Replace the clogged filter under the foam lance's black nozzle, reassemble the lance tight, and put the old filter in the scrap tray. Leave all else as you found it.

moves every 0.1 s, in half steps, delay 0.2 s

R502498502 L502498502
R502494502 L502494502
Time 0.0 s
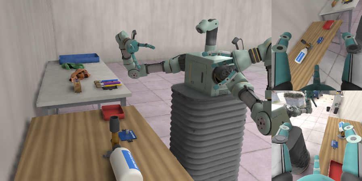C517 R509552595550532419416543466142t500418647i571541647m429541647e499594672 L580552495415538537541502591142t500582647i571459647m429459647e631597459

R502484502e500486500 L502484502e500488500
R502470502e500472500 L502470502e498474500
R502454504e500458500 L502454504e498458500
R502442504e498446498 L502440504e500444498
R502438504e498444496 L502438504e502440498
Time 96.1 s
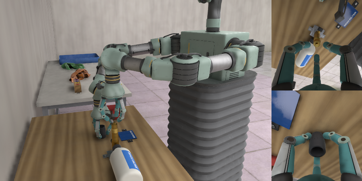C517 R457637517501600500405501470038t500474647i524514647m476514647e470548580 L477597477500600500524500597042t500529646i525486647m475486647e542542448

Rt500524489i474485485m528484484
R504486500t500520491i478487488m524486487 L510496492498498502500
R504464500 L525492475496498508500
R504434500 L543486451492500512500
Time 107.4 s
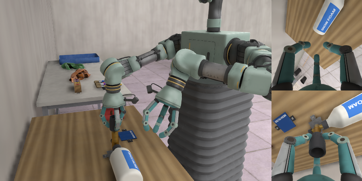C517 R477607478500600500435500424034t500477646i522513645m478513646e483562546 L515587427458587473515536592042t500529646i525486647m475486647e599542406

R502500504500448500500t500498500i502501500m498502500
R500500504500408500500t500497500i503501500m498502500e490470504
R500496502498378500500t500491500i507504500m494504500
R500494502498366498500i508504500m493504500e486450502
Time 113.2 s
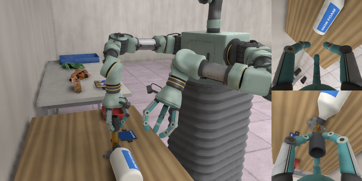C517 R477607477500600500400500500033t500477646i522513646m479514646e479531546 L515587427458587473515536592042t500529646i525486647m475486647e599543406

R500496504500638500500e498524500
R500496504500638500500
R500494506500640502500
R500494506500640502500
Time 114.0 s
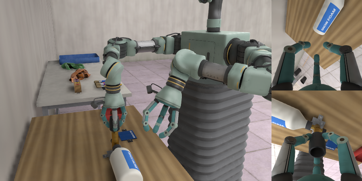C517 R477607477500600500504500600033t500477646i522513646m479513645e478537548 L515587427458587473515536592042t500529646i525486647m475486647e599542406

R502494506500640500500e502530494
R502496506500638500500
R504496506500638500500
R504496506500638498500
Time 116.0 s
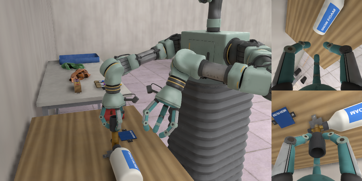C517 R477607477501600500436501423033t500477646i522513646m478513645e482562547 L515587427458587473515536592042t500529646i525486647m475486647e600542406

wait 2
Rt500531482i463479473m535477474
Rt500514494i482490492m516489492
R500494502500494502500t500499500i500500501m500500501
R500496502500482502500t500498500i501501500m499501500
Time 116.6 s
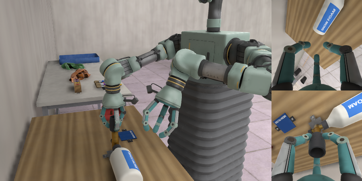C517 R477607477501600500433501425034t500476646i522513646m478513646e483563546 L515587427458587473515536592042t500529646i525486647m475486647e599542406

R502496504500446500500t500498500i502502500m498502500
R502498504500408500500t500498499i503502499m498502499
R500498504498378500500t500492500i508504500m493505500e484454506
R500498504498366500500t500490500m492505500
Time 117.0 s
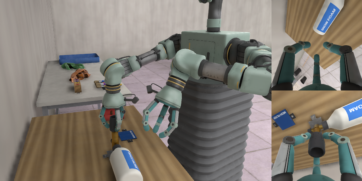C517 R477607477500600501454500411041t500472647i525515647m475514646e482561547 L515587427458587473515536592042t500529646i525486647m475486647e599542406

R500496504500364498500t500494500i504502500m495503500
R502496504500364498500m499501500
R502496504500364500500
R502498504500362500500
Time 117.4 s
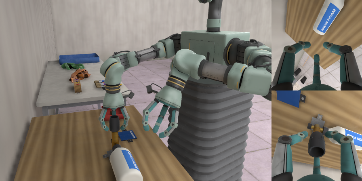C517 R477607477500600500529500404056t500464646i530518647m469518646e480553548 L515587427458587473515536592042t500529646i525486647m475486647e599542406

R502498504500362500500
R502498504500362500500
R500496502500364500500
R502496502500364500500
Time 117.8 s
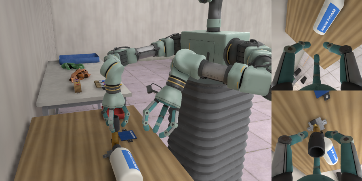C517 R477607477500600500593500463055t500464646i530518647m469518646e479547548 L515587427458587473515536592042t500529646i525486647m475486647e599542406

R502496502500364500500e502482492
R502498504500362498500
R502498504500362498500
R500498504498362500500
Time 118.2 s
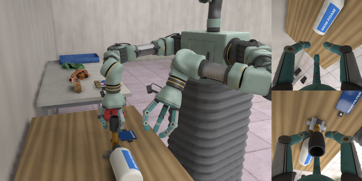C517 R477607477500600501592500540055t500464646i530518647m469518646e478543548 L515587427458587473515536592042t500529646i525486647m475486647e599542406

R500498504498362500500
R500496504498362500500
R502496504500364500500
R502496502500364500500
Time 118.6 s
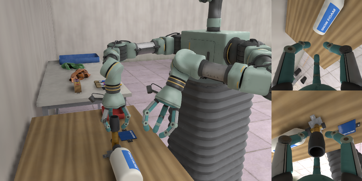C517 R477607477500600500544500590055t500464646i530518647m469518646e478539548 L515587427458587473515536592042t500529646i525486647m475486647e600542406

R502498502500364500500
R500498504500362500500
R500496504500362500500
R502496504500362500500e504490494
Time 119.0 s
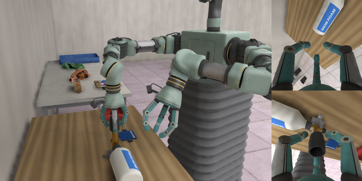C517 R477607477500600500468500595055t500464646i530518647m469518646e479535547 L515587427458587473515536592042t500529646i525486647m475486647e600542406

R502496504498362500500
R502498504500362498500
R500498504500364500500
R500496502500364500500
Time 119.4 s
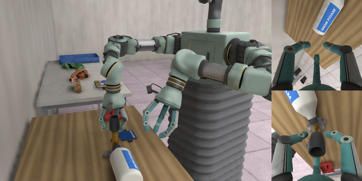C517 R477607477500600500410500543055t500464646i530518647m469518646e479533547 L515587427458587473515536592042t500529646i525486647m475486647e599543406

R502498502500364500500
R502498502500362500500
R502498504500362500500
R500496504500370500500
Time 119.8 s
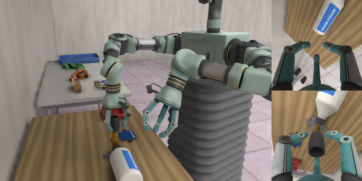C517 R477607477500600500410500457055t500464646i530518647m469518646e479530546 L515587427458587473515536592042t500529646i525486647m475486647e599543406

R502496504500406498500
hold
hold
R502498504500496500500
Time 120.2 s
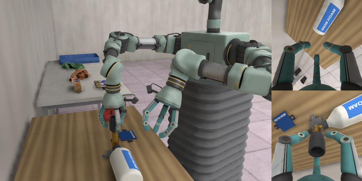C517 R477607477500600500441500419055t500464646i530518647m469518646e480529546 L515587427458587473515536592042t500529646i525486647m475486647e599543406

hold
hold
Rt500504500i496497500m503497500
hold
Rt500504500i496498500m503498500
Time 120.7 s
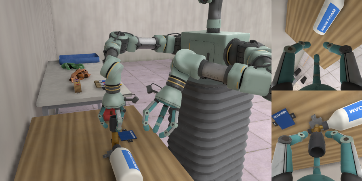C517 R477607477500600500443501418054t500465646i530517647m470518646e480529546 L515587427458587473515536592042t500529646i525486647m475486647e599543406

Rt500504500i496498500m504498500
Rt500504500i496498500
Rt500504500i496498500m504498500
Rt500504500i496498500m504498500
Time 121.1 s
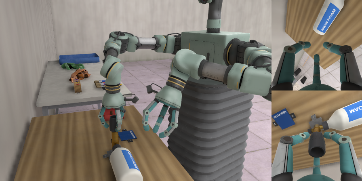C517 R477607477500600500443501418044t500470646i525515647m473515646e480529546 L515587427458587473515536592042t500529646i525486647m475486647e599543406

Rt500504500i500500499
Rt500499500i499499499m500500501
Rt500513495i481489491m517490492
Rt500526487i466481479m532482480
Rt500531483i461478472m538478472
R500496504500524500500t500532481i461477469m539478470
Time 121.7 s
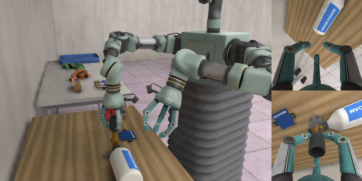C517 R477607477500600500443501418035t500475646i522513646m477513646e480529545 L515587427458587473515536592042t500529646i525486647m475486647e599543406

R500496504500566500500t500533480i460476467m540478468
R500496504500606500500i459476466m541477467
R500496502500630502500t500533480i458477466m539477467e498522502
R500496502500636502500
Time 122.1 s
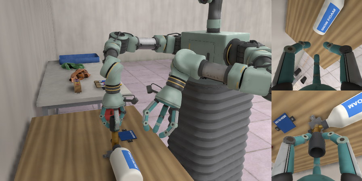C517 R477607477501600500422501438034t500476645i523512646m479513646e480529546 L515587427458587473515536592042t500529646i525486647m475486647e599543406

R500496502500638502500
R500496502500638500500
R500496502500640500500
R500496504500640500500
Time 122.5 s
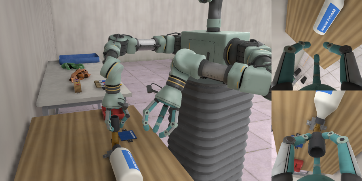C517 R477607477500600500401500511034t500476645i523511646m479513645e479533546 L515587427458587473515536592042t500529646i525486647m475486647e599542406

R500496504500640502500
R500496504500638502500
R500496504500638500500
R500496504500638500500i457479466m539476467
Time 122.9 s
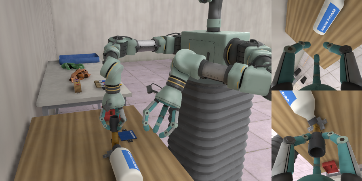C517 R477608477500600500447500585034t500476645i523512646m479513645e479535547 L515587427458587473515536592042t500529646i525486647m475486647e599542406

R500496504500638500500
R500496504500640500500
R502496504500640500500
R502496504500640500500e502528496
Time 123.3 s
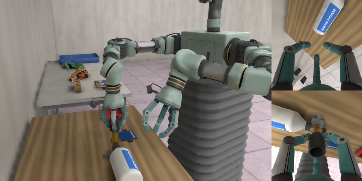C517 R477608477500600500524500597034t500476645i522512646m478513646e478538548 L515587427458587473515536592042t500529646i525486647m475486647e599542406

R502496504500638500500
R502496504500638500500
R502496504500638500500
R502496504500638500500
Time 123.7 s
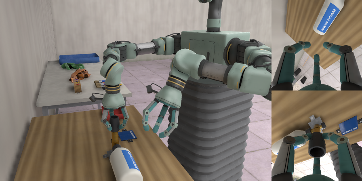C517 R477608477500600500581500558034t500476645i522512646m478513646e478542548 L515587427458587473515536592042t500529646i525486647m475486647e599542406

R502496504500638500500
R502496504500638500500
R502496504500638500500
R502496504500638500500e506534496
